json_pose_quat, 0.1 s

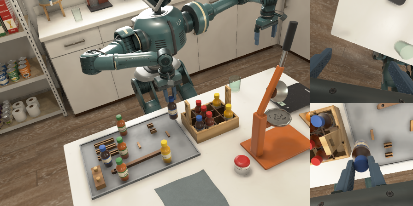R 397 -195 960, 0 0 -100, -16 -99 0, 26. L 345 443 999, 0 0 -100, 0 -100 0, 110. Base. Camera 1293 -668 1720, -73 32 -61, 50 85 -15
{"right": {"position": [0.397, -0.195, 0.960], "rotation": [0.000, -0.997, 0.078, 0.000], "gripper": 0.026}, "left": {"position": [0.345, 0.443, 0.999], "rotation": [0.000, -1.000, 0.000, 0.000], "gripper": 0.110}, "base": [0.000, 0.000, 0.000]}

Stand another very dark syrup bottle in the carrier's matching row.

{"right": {"position": [0.391, -0.149, 0.964], "rotation": [0.002, -0.997, 0.078, 0.001], "gripper": 0.000}}
